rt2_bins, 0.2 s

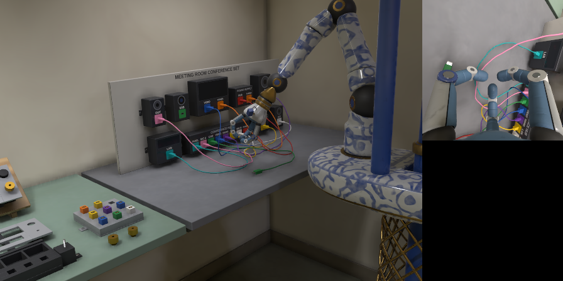R 465 182 122, 37 45 -81, 93 -22 30, 19, tips 0 -18 133, 15 8 133, -15 9 132. Base. Camera -556 1262 526, 71 -65 -26, -69 -73 -5

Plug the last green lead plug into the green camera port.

0 105 109 112 129 128 157 221 128 128 128 128 128 128 128 128 128 128 128 128
